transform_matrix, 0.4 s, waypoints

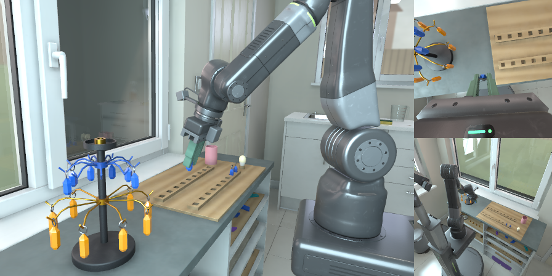R 440 60 178, 34 -5 -94, -12 -99 1, 17. Base. Camera 153 710 381, 34 -92 -19, -93 -36 3
matrix: 0.933 -0.119 0.339 0.440 -0.109 -0.993 -0.047 0.060 0.342 0.007 -0.940 0.178; gripper: 0.017
base: 0.000 0.000 0.000

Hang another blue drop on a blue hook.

matrix: 0.931 -0.141 0.338 0.446 -0.132 -0.990 -0.048 0.204 0.341 0.000 -0.940 0.207; gripper: 0.000
